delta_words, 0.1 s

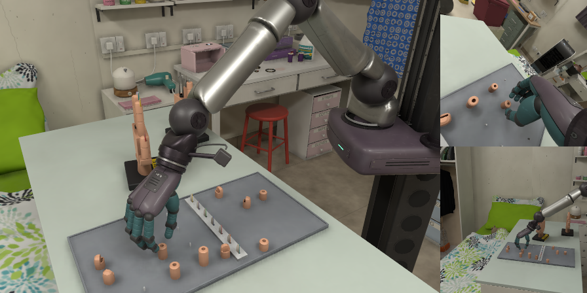R -115 474 529, 0 100 0, -61 0 -79, 25, tips 15 26 124, 21 67 126, 4 67 125, -12 68 122, -28 69 109. Base. Camera 528, 0 46 89, 100 0 0

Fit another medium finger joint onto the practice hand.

R down 14 close 9t500504500i500494500m500495500r500495500l500495500
